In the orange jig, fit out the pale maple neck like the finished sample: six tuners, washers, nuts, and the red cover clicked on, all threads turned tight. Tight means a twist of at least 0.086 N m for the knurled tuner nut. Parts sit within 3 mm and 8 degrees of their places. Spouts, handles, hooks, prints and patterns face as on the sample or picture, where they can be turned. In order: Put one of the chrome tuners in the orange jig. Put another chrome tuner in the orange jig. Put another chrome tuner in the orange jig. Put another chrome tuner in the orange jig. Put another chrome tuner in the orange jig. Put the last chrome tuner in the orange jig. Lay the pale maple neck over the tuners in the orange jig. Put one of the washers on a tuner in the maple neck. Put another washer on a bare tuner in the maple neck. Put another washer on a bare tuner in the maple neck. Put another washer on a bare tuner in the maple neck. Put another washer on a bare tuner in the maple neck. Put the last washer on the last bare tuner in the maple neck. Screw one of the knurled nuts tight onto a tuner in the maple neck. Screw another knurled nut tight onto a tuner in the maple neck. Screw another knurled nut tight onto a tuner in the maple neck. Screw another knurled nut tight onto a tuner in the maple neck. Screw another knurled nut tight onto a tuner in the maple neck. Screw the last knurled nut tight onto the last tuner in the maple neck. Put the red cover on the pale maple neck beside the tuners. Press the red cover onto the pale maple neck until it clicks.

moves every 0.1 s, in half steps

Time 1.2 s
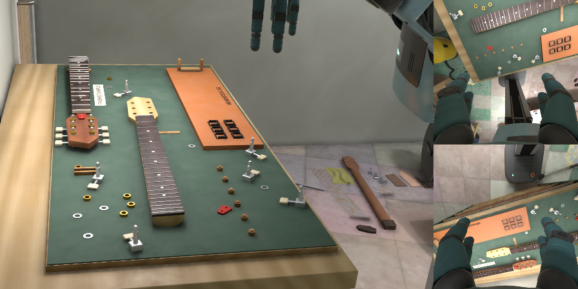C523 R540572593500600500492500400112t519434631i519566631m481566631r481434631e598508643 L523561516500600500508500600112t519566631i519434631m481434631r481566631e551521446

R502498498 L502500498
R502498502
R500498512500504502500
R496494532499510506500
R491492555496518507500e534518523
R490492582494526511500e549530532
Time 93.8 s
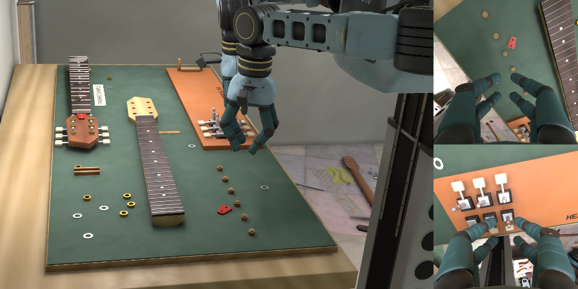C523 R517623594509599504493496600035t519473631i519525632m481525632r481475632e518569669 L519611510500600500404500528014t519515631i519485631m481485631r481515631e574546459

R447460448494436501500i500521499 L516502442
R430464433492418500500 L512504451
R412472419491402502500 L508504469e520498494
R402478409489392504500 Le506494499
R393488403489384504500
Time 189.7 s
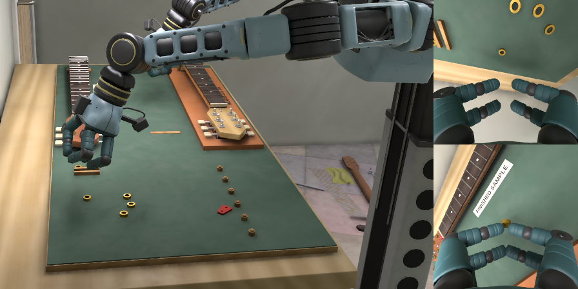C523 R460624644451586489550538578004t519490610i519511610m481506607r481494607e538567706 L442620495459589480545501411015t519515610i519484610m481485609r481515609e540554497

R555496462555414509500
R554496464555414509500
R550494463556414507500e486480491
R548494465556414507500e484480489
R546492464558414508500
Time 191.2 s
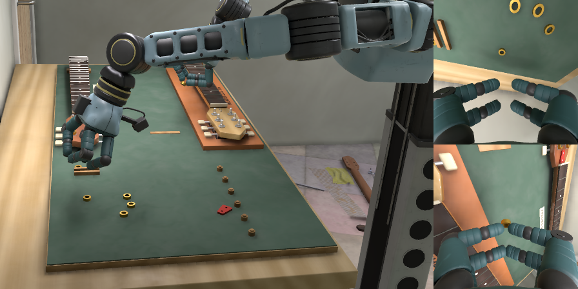C523 R486619618449586503414450498004t519490610i519511610m481506607r481494607e526556692 L442620495459589480545501411015t519515610i519484610m481485609r481515609e540554497

R535490446558414495500
R536492444558414495500
R536494442558414493500
R537496440558414493500
R537498438556416493500
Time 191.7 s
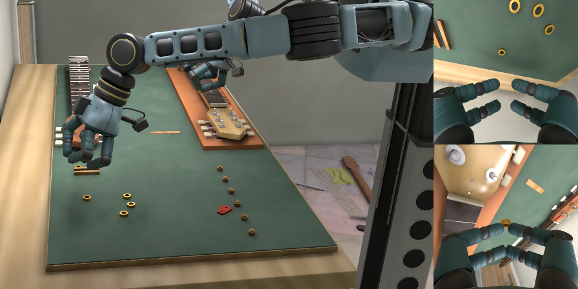C523 R493618606449586508436469429004t519490610i519511610m481506607r481494607e519549676 L442620494459589480545501411015t519515610i519484610m481485609r481515609e540554497

R537500440553422492500
R535502446549428491500
R530504455540440492500
R525508466530454494500
R516506481517472495500
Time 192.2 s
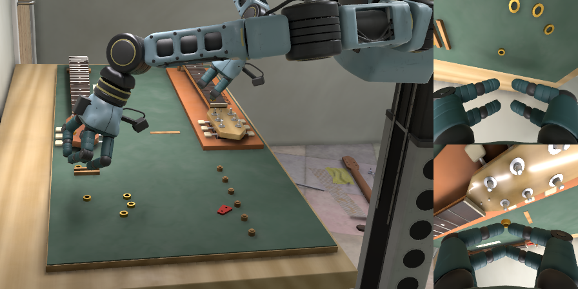C523 R499619596449585512475498403004t519490610i519511610m481506607r481494607e516544661 L442620494459589480545501411015t519515610i519484610m481485609r481515609e540554497

hold
R504500499502496500500
hold
hold
hold
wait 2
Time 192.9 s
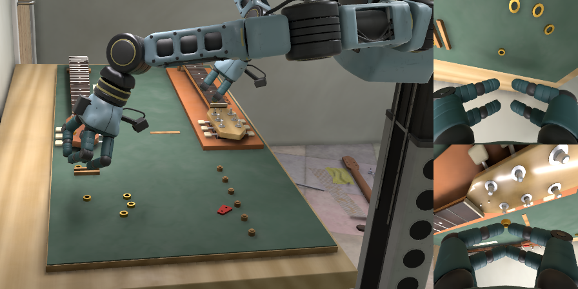C523 R500619595449585512478500402004t519490610i519511610m481506607r481494607e516544659 L442620494459589480545501411015t519515610i519484610m481485609r481515609e540554497

R501498504
R501500506
hold
hold
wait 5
R504506503
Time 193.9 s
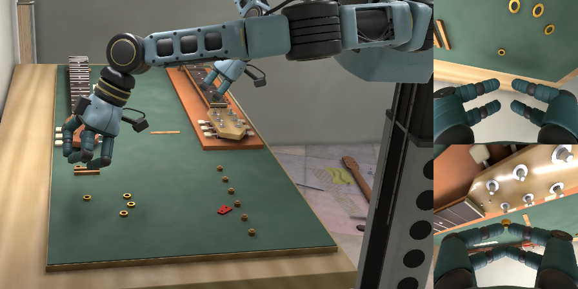C523 R500619596449585512478500402004t519490610i519511610m481506607r481494607e516544659 L442620494459589480545501411015t519515610i519484610m481485609r481515609e540554497

R505512503
R507516504
R506516501
R504516501
R502514502
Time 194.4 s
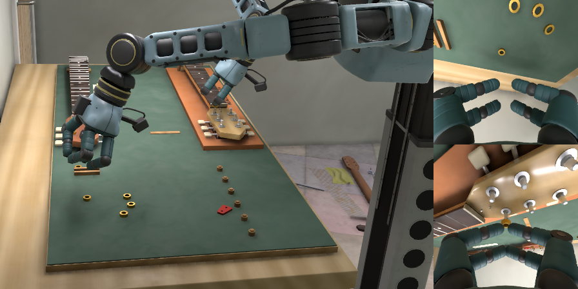C523 R500622596449585512478500402004t519490610i519511610m481506607r481494607e516546659 L442620494459589480545501411015t519515610i519484610m481485609r481515609e540554497

R502514502
R502514502
R502516502
R502516502
R502512502
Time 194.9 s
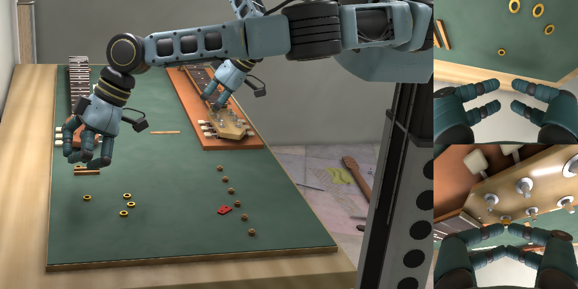C523 R500626596449585512478500402004t519490610i519511610m481506607r481494607e516548658 L442620494459589480545501411015t519515610i519484610m481485609r481515609e540554497

hold
Ri500493494m500497498r500503498
Rt500505497i500492494
hold
hold
R503502505500528500500t500506496i500491493m500495497r500505497
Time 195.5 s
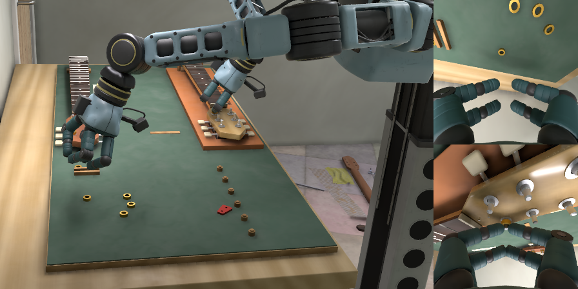C523 R500626596449585512477500403004t519490610i519511609m481506607r481494607e516548658 L442620494459589480545501411015t519515610i519484610m481485609r481515609e540554497

R505502507502562500500
R510502512502600500500
R513502515502628502500
R518502514502644502500i500490493e505528434 Le497504504
R520502512500652502500e509508436 Le498504502
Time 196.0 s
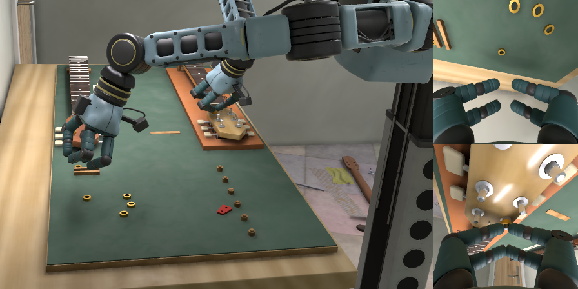C523 R502626599472585545415501447004t519490609i519511609m481506607r481494607e516554648 L442620494459589480545501411015t519515610i519484610m481485609r481515609e540554497

R523502509500652502500e508498451
R524502505500654502500e506502469 Le498504502
R523502498500654500500e500518490
R522500494500654500500e496524511
R518500489500654500500
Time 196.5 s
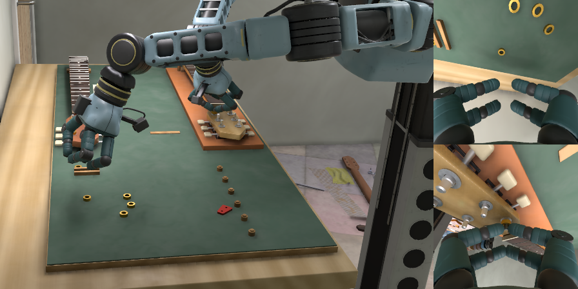C523 R508626599527585545414500552004t519491609i519511609m481506607r481494607e516555643 L443620494459589480545501411015t519515610i519484610m481485609r481515609e540554497

R517500487502654500500
R513502484500654500500
R507500483500654498500
R504500482500654498500
R499500484500654498500
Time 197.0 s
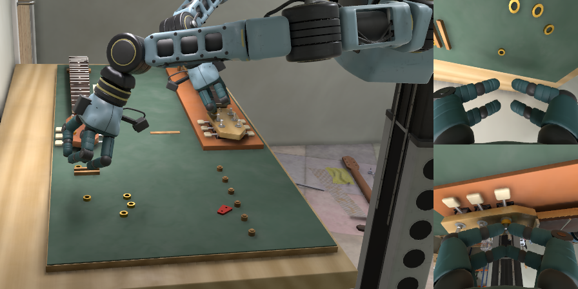C523 R511627594552585497507499600004t519491609i519511609m481506607r481494607e515558659 L443620494459589480545501411015t519515610i519484610m481485609r481515609e540554497

R495500485500654500500
R491500486498654500500
R486500489496656499500
R486500491496654499500
R485500495496642499500
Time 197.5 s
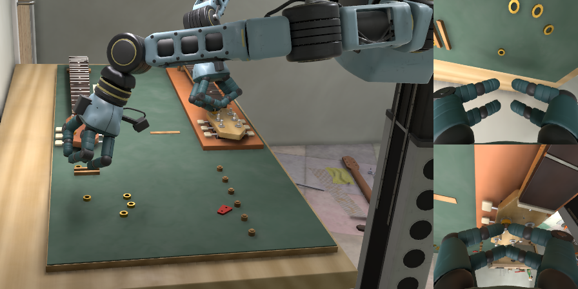C523 R507627590519586453592501539004t519490609i519511609m481506607r481494607e521554682 L443620494459589480545501411015t519515610i519484610m481485609r481515609e540554497

R486500499496628497500
R489500502496618497500e508458510
R491500504496616497500e504504511
R491500506496618499500e497540504
R488498508495616503500e490554488
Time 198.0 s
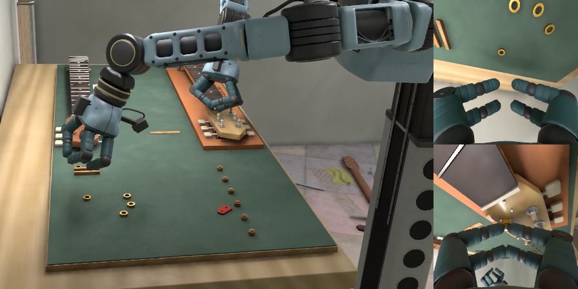C523 R503627590477586455589500455004t519490609i519511609m481506607r481494607e523549686 L442620494459589480545501411015t519515610i519484610m481485609r481515609e540554497

R490498508495606503500t500505497i500492494m500496497r500504497e484554476
R494498507495576503500t500502499i500496498m500498499r500502499e490544480
Rt500499500i500501500m500501500r500499500
R500498502498518502500t500497500i500503500m500503500r500497500
Rt500495500i500505500m500505500r500495500
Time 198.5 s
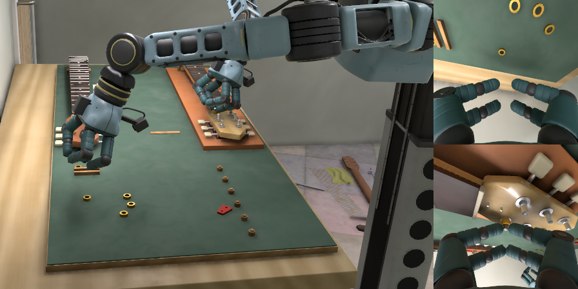C523 R501627591459585466564500423007t519488610i519512609m481508608r481492608e521556683 L442620494459589480545501411015t519515610i519484610m481485609r481515609e540554497

Ri500503500m500506500r500494500
Rm500505501r500495501
hold
Rm500502501r500498501
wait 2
R504500499500470500500
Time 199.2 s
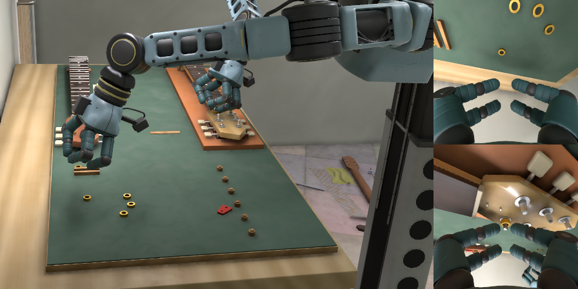C523 R501626591459585467563500422013t519485610i519514609m481514609r481486609e521557682 L442620494459589480545501411015t519515610i519484610m481485609r481515609e540554497

R507498495502438500500
R511498494502406500500
R516496493500388498500e511454517
R517496495498380500500e506466509
R515492497498376500500e502504502
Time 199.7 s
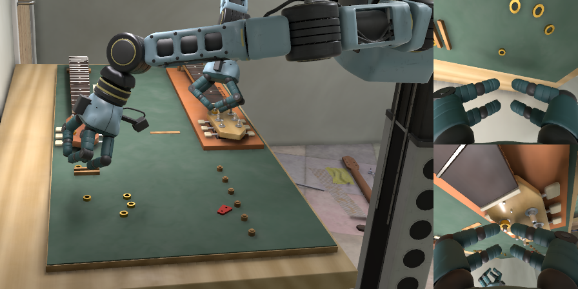C523 R504627590487586451597500474013t519485610i519514609m481514609r481486609e523551687 L442620495459589480545501411015t519515610i519484610m481485609r481515609e540554497

R516494499498372500500e492540490
R522496502498362500500e482552466
R525496507496354497500e473548440
R524496511496348497500e468538416
R522496515496346497500e468526398
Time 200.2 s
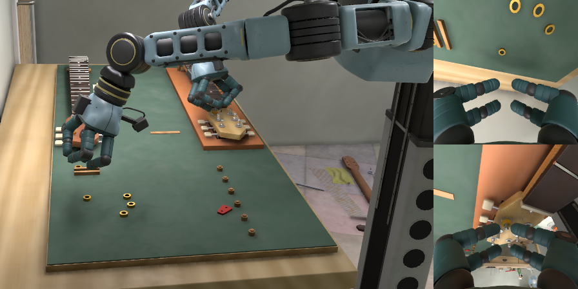C523 R509626591534586462575499566013t519485610i519514609m481514609r481486609e520558680 L442620495459589480545501411015t519515610i519484610m481485609r481515609e540554497

R517496518498346498500
R512498521500346498500
R505498524500346500500
R499500524500346500500
R493500523502348502500
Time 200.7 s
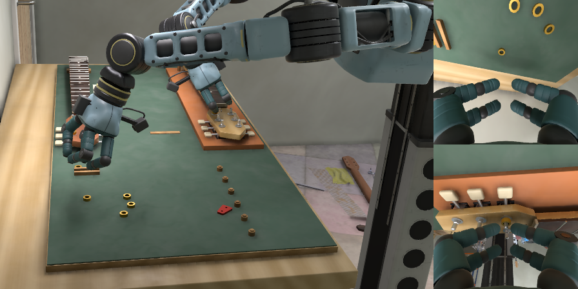C523 R511626596552585513474501597013t519485610i519514609m481514609r481486609e515561656 L442620494459589480545501411015t519515610i519484610m481485609r481515609e540554497

R489500522502348502500
R484498517502346502500e507460426
R481498514502346502500e509446447
R478498510502346502500e508442463
R478500508502348502500e505450487
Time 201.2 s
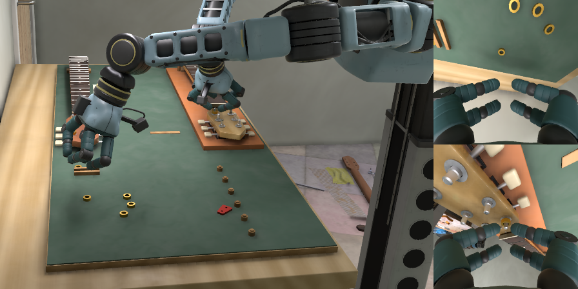C523 R507626600511585552402500521013t519485610i519514609m481514609r481486609e517553642 L442620494459589480545501411015t519515610i519484610m481485609r481515609e540554497

R479500502502348500500
R480500496500348500500
R482502490500348498500e498466540
R487502485500354498500e499464555
R493502486500372500500e501470557
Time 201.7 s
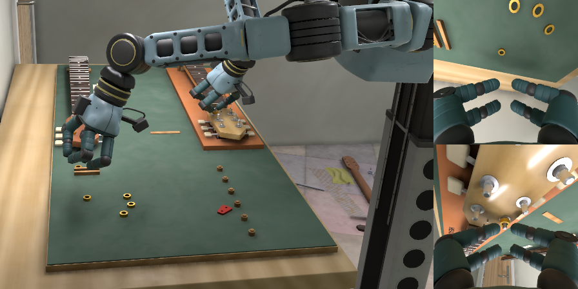C523 R501626598459585534437500422013t519485610i519514609m481514609r481486609e517544647 L442620494459589480545501411015t519515610i519484610m481485609r481515609e540554497

R497500487500400500500t500506499i500495499m500495500r500505500e502472551
R499498494500438500500e501486533
Rt500505500i500495500m500495500r500505500
Rt500505500i500495500m500495500r500505500
R502500500t500499500i500501500m500495500r500505500
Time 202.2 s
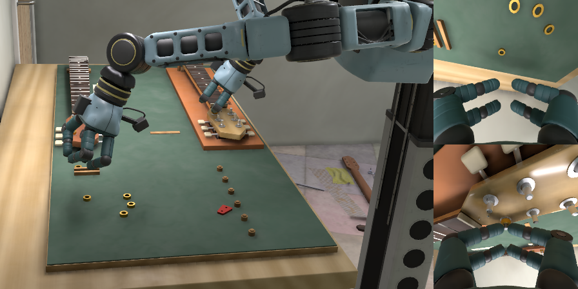C523 R500626596448585512479501402004t519490610i519510610m481508609r481492609e517540654 L443620494459589480545501411015t519515610i519484610m481485609r481515609e540554497

Rt500501499i500499499m500500499r500500499
Rt500503497i500495497m500498498r500502498 L502498502
Rt500505496i500493495m500495495r500505495
Rt500506496i500491494m500494495r500506495
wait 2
R503500507500530500500
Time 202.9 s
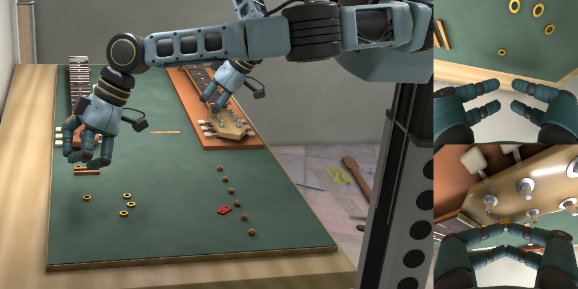C523 R500627596448585512478500402004t519490609i519510609m481506607r481494607e517541654 L442620494459589480545501411015t519515610i519484610m481485609r481515609e540554497

R504500511500562500500
R509500514500602502500
R513500517500628502500
R517500516500644502500
R522500513500650500500
